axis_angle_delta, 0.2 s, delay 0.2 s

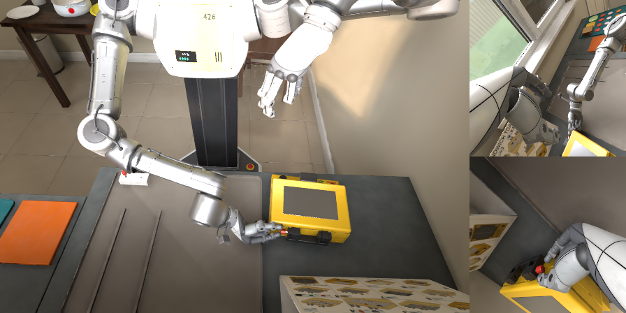R 588 256 60, -13 99 -4, 7 -3 -100, 13, tips 15 30 134, 16 71 136, 6 48 86, -11 44 71. L 486 225 465, -1 0 -100, -77 64 0, 65, tips 12 -10 133, 26 -91 135, 7 -91 135, -11 -43 71. Base. Camera 949 150 836, -64 -3 -77, -4 100 0

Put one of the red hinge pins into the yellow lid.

right position: 0.0 -1.1 -0.1; rotation: 0.60 -0.05 0.80 2.0; gripper: 1.3; thumb: 0.0 0.0 0.0; index: 0.0 0.0 0.0; middle: 0.0 0.0 -0.4; ring: 0.0 0.0 0.0
left position: 0.0 -0.1 0.0; thumb: 0.0 0.0 0.0; index: 0.0 0.0 0.0; middle: 0.0 0.0 0.0; ring: 0.0 0.0 0.0
base: 0.0 0.0 0.0
